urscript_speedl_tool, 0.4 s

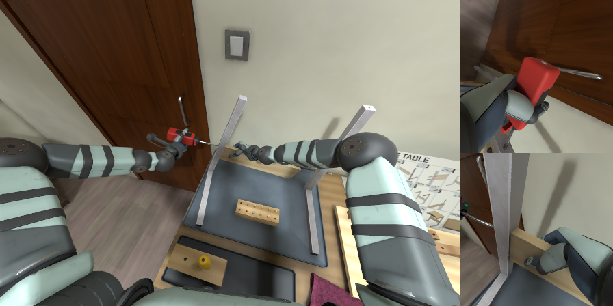R 3 536 479, -77 64 3, 8 4 100, 9, tips 12 25 104, 17 47 105, 1 48 104, -11 48 101. L -184 436 517, 43 -25 87, 28 -88 -39, 8, tips 18 -28 100, 18 -52 104, 4 -45 101, -10 -53 101. Base. Head 6 48. Camera 700, 0 74 67, 100 0 0

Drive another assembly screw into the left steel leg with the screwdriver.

speedl(in_tool([0.000, 0.000, 0.000, 0.00, 0.00, 0.00]), a=5) # right
rq_move(255) # right
set_thumb([0.000, 0.000, 0.000]) # right
set_index([0.000, -0.001, -0.003]) # right
set_middle([0.000, -0.002, -0.002]) # right
set_ring([-0.001, 0.002, 0.001]) # right
speedl(in_tool([-0.003, 0.000, 0.000, 0.00, 0.00, 0.00]), a=5) # left
rq_move(255) # left
set_thumb([-0.003, 0.001, 0.002]) # left
set_index([0.000, 0.000, 0.000]) # left
set_middle([0.000, 0.003, -0.001]) # left
set_ring([0.000, 0.000, 0.000]) # left
set_base([0.000, 0.000, 0.000])
set_head([0.00, 0.00])
